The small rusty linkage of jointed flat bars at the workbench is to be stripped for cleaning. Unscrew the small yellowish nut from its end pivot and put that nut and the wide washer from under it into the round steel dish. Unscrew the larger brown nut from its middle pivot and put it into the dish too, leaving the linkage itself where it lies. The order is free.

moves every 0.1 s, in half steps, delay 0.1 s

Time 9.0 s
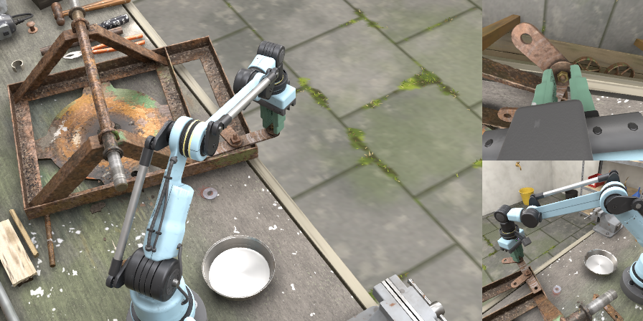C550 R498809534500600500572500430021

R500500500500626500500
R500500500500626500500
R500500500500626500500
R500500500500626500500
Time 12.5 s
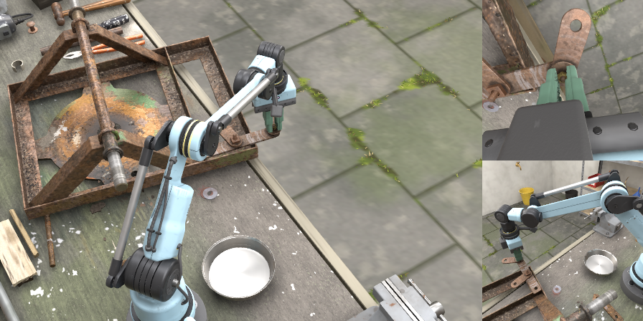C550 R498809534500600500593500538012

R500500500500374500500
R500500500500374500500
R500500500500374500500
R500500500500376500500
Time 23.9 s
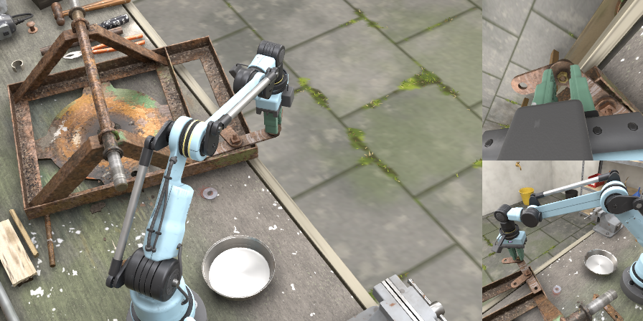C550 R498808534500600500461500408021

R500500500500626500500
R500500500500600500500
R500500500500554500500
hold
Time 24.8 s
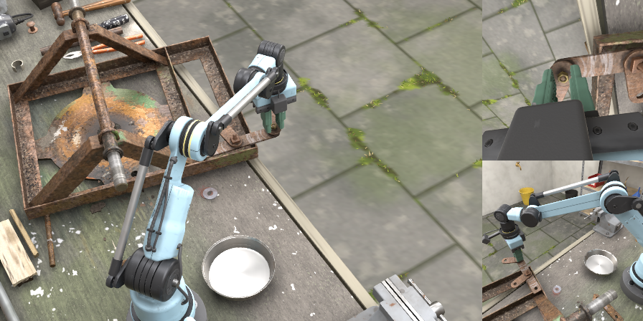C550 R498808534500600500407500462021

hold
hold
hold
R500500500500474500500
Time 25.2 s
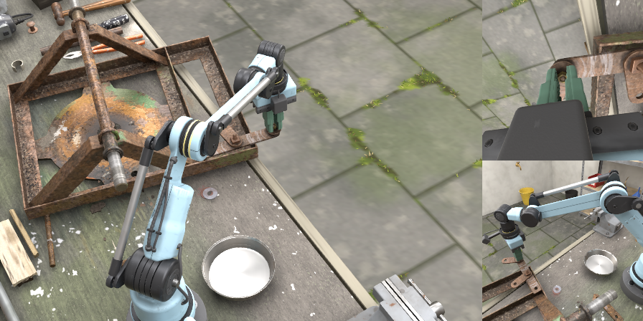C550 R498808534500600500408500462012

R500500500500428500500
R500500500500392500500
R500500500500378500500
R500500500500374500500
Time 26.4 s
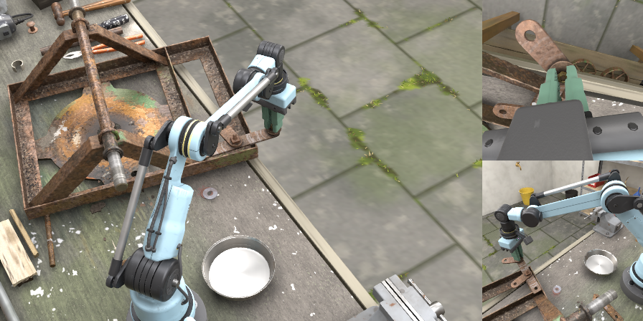C550 R498808534500600500589500453012

R500500500500374500500
R500500500500374500500
R500500500500374500500
R500500500500374500500
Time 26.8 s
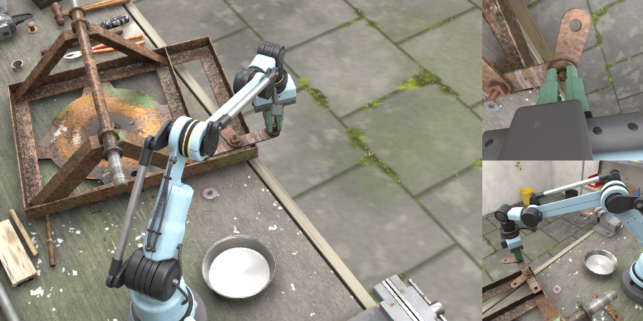C550 R498808534500600500592500538012

R500500500500374500500
R500500500500374500500
R500500500500374500500
R500500500500376500500
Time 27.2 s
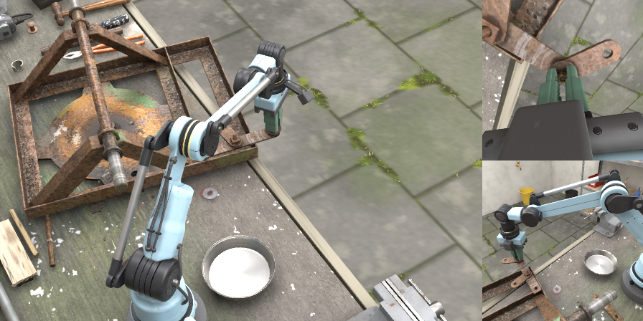C550 R498808534500600500530500595012

R500500500500374500500
R500500500500374498500
R500500500500376498500
R500500500500402500500
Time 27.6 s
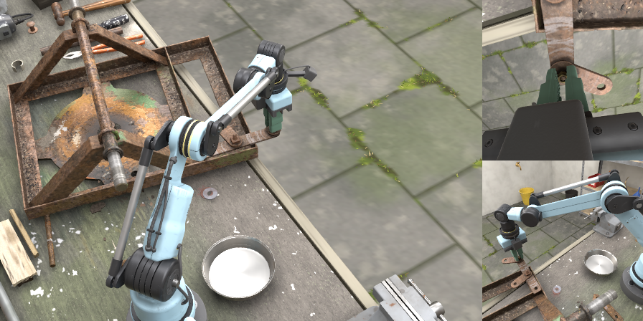C550 R498808534500600500446500584012

R500500500500448500500
R500500500500482500500
hold
hold
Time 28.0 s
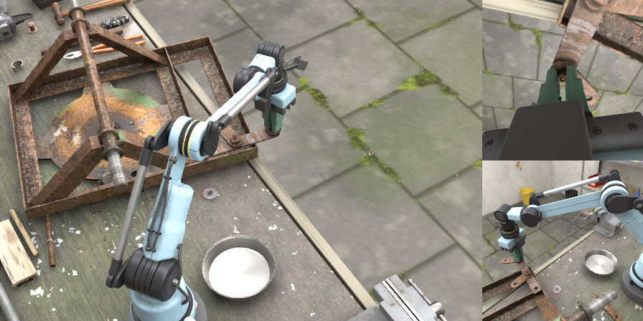C550 R498808534500600500421500561012

R500500500500500500510
R500500500500500500509
hold
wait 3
R500500500500508500500
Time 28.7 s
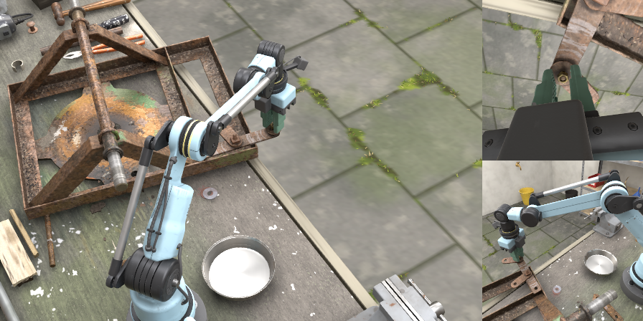C550 R498808534500600500421500561021

R500500500500550500500
R500500500500594500500
R500500500500618500500
R500500500500624500500
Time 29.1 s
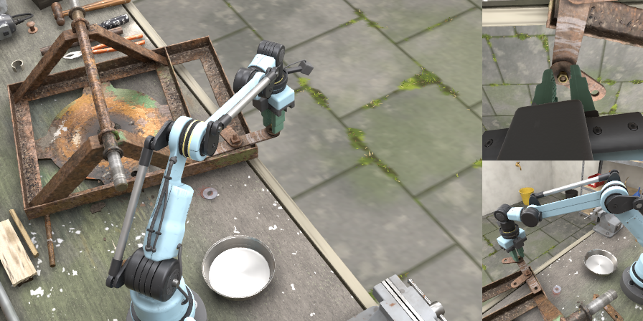C550 R498808534500600500444500583021

R500500500500624500500
R500500500500626500500
R500500500500626500500
R500500500500626500500
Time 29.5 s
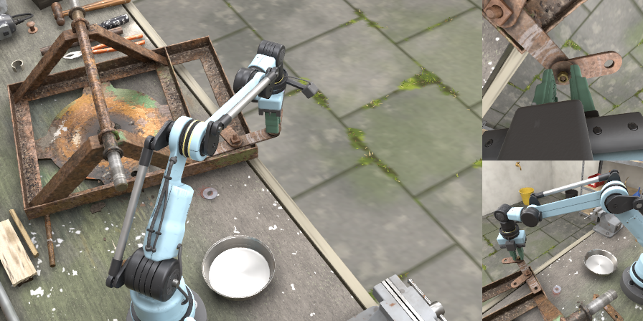C550 R498808534500600500526500596021

R500500500500624500500
R500500500500624500500
R500500500500626500500
R500500500500626500500
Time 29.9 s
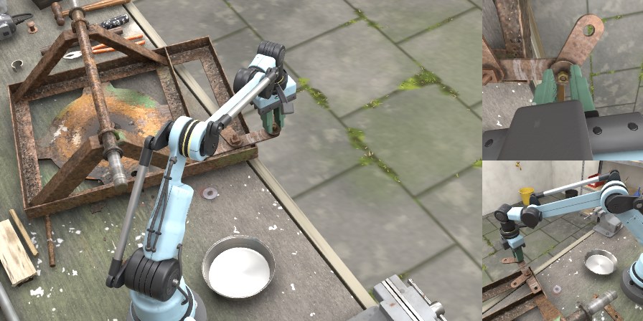C550 R498808534500600500591500542021

R500500500500626500500
R500500500500626500500
R500500500500626500500
R500500500500626500500
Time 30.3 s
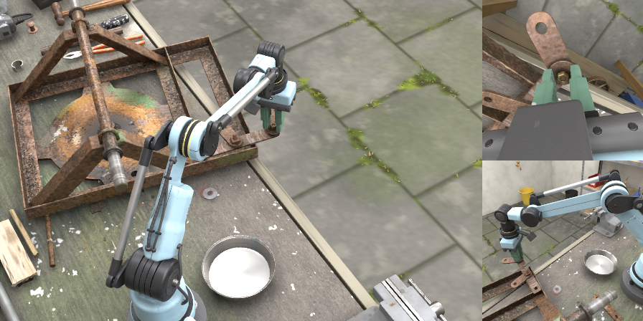C550 R498808534500600500590500457021

R500500500500626500500
R500500500500624500500
R500500500500624500500
R500500500500626500500
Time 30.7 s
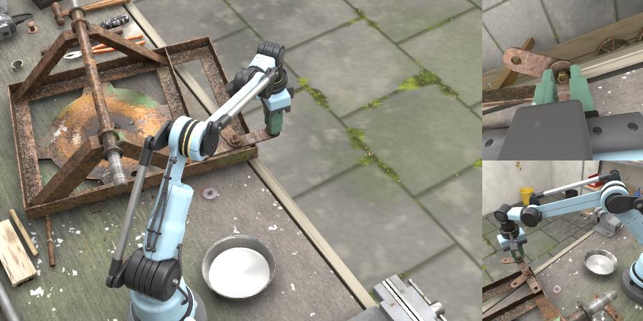C550 R498808534500600500525500403021

R500500500500626500500
R500500500500626500500
R500500500500626500500
R500500500500618500500
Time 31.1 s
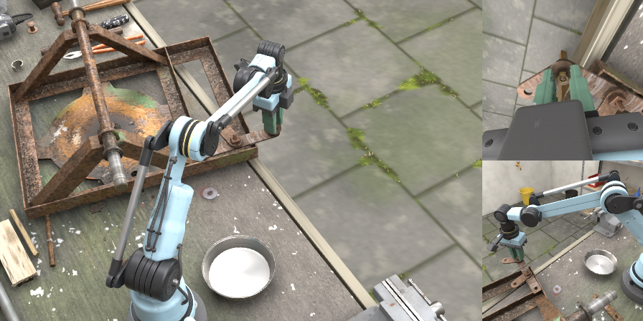C550 R498808534500600500442500419021

R500500500500576500500
R500500500500532500500
hold
hold
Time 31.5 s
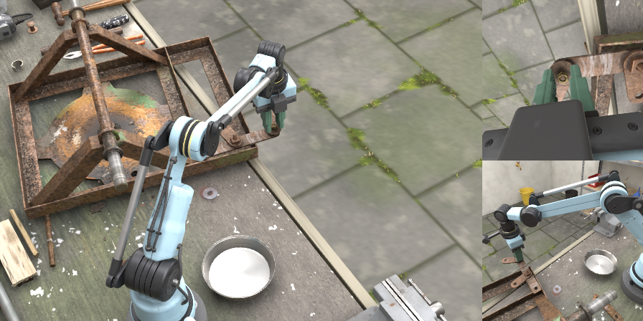C550 R498808534500600499407500462021

R500500500500500500479
hold
hold
hold
hold
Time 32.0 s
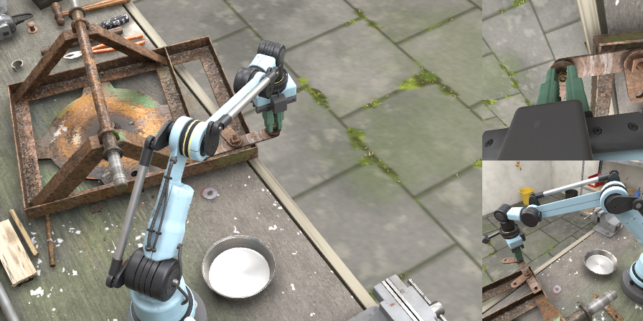C550 R498808534500600499407500462012

hold
R500500500500492500500
R500500500500452500500
R500500500502406500500
R500500500500380500500
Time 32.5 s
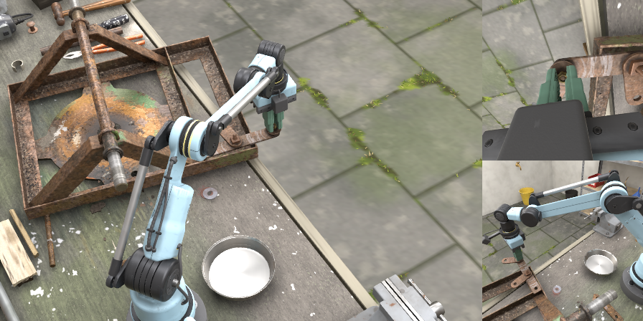C550 R498808534500600500413500451012

R500500500500374500500
R500500500500374500500
R500500500500374500500
R500500500500374500500
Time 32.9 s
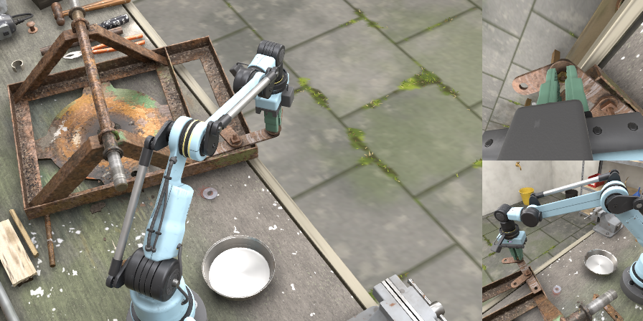C550 R498808534500600500479500402012

R500500500500376500500
R500500500500376500500
R500500500500376500500
R500500500500376500500
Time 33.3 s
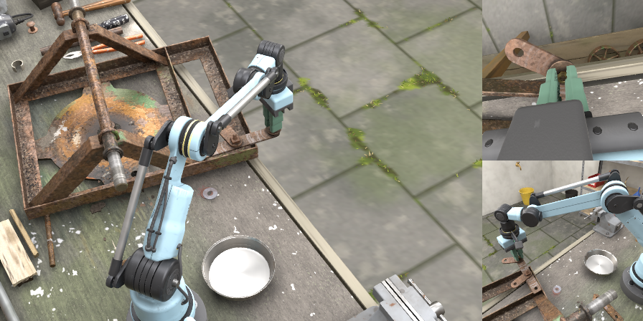C550 R498808534500600500561500421012

R500500500500374500500
R500500500498374500500
R500500500498374500500
R500500500500376500500
